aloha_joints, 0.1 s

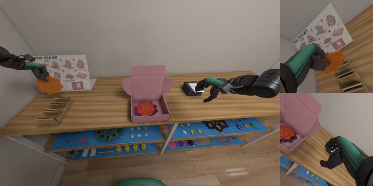R joints 45 96 -43 128 64 -42 38, 468 -312 225, 20 4 -98, 96 18 20, 52, tips 15 13 124, 21 80 125, 4 81 125, -13 81 122, -27 83 109. L joints 84 55 -62 36 82 -60 -19, 620 593 213, 0 0 -100, -99 -10 0, 0, tips 16 -39 123, 18 -56 126, 4 -53 125, -12 -50 121, -28 -50 109. Torso joints 284. Base. Head 0 37. Camera 124 0 545, 74 0 -67, 0 -100 0
[1.470, 0.968, -1.089, 0.623, 1.435, -1.051, -0.328, 0.00, 0.016, -0.039, 0.123, 0.018, -0.056, 0.126, 0.004, -0.053, 0.125, -0.012, -0.050, 0.121, -0.028, -0.050, 0.109, 0.778, 1.671, -0.757, 2.242, 1.115, -0.728, 0.656, 0.54, 0.015, 0.013, 0.124, 0.021, 0.080, 0.125, 0.004, 0.081, 0.125, -0.013, 0.081, 0.122, -0.027, 0.083, 0.109, 0.284, 0.000, 0.000, 0.000, 0.001, 0.649]

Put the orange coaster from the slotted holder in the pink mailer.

[1.445, 1.023, -1.100, 0.720, 1.450, -1.049, -0.289, 0.00, 0.017, -0.066, 0.110, 0.020, -0.035, 0.117, 0.005, -0.045, 0.121, -0.011, -0.050, 0.120, -0.028, -0.050, 0.109, 0.777, 1.672, -0.759, 2.243, 1.113, -0.726, 0.658, 0.54, 0.015, 0.013, 0.124, 0.021, 0.080, 0.125, 0.003, 0.080, 0.126, -0.013, 0.081, 0.122, -0.027, 0.082, 0.109, 0.284, 0.000, 0.000, 0.000, 0.002, 0.649]
